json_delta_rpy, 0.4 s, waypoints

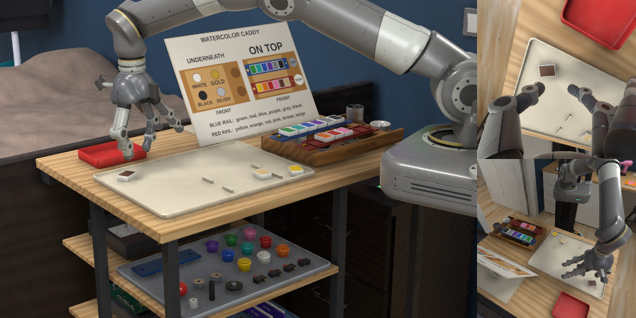R 745 185 81, -1 -1 -100, 8 -100 1, 43, tips 0 -34 176, 30 124 157, 0 32 178, -30 124 157. Camera -444 1458 639, 55 -77 -33, -82 -58 -1

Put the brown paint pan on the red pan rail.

{"arm": {"position": {"x": 16.1, "y": 20.5, "z": -13.5}, "rotation": {"roll": 1.0, "pitch": -0.5, "yaw": 5.7}, "thumb": {"thumb_x": 0.0, "thumb_y": 0.1, "thumb_z": 0.0}, "index": {"index_x": 0.0, "index_y": 0.1, "index_z": 0.1}, "middle": {"middle_x": 0.0, "middle_y": -0.4, "middle_z": -0.1}, "ring": {"ring_x": 0.0, "ring_y": 0.3, "ring_z": 0.0}}}
